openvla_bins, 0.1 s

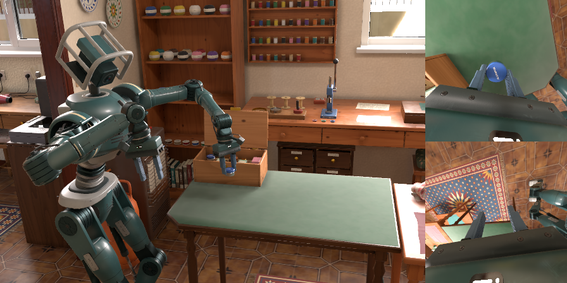R -190 107 1492, 22 93 30, -94 12 33, 49. L 69 119 2016, 13 96 24, -82 24 -52, 41. Base. Camera 1740, -5 -94 -35

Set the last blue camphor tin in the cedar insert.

128 128 128 128 128 128 115 136 121 139 128 128 128 84 128 128 128
